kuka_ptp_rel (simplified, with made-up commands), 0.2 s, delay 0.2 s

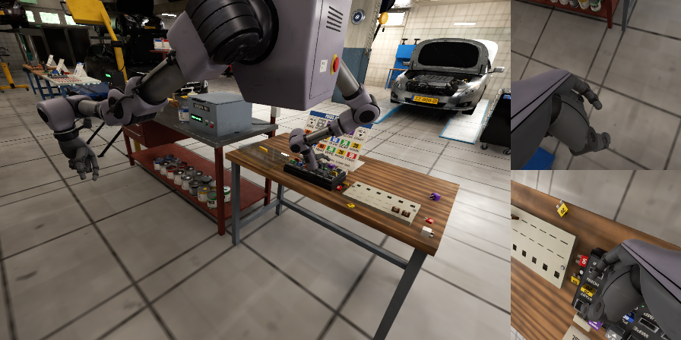R joints -46 32 105 11 -95 -52, -29 -530 116, -60 -75 -28, -12 43 -89, 24, tips 15 19 124, 23 73 126, 5 43 74, -11 40 67, -27 38 59. L joints 55 -1 32 6 -90 -46, 598 259 217, -46 34 -82, -51 65 56, 24, tips 15 -20 124, 23 -73 125, 5 -44 74, -11 -40 66, -27 -38 59. Torso joints 664. Base. Camera -241 600 631, 43 -78 -46, -87 -50 4

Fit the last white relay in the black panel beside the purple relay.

R: PTP_REL {A1 0.68, A2 -3.18, A3 -1.33, A4 -7.40, A5 0.23, A6 15.59}
R: GRIP(23.8)
L: GRIP(23.6)
